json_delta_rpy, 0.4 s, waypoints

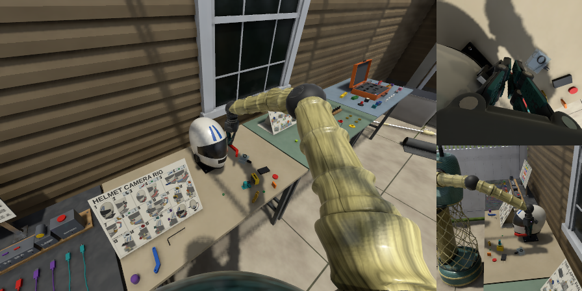R 968 -327 984, 1 1 -100, -56 -83 -1, 6. Base. Head -15 40. Camera 132 -23 1684, 74 -19 -64, -26 -97 0

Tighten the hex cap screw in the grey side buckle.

{"arm": {"position": {"x": -10.4, "y": -7.2, "z": 0.4}, "rotation": {"roll": -0.7, "pitch": -0.2, "yaw": -48.4}, "grip": 0.00}}
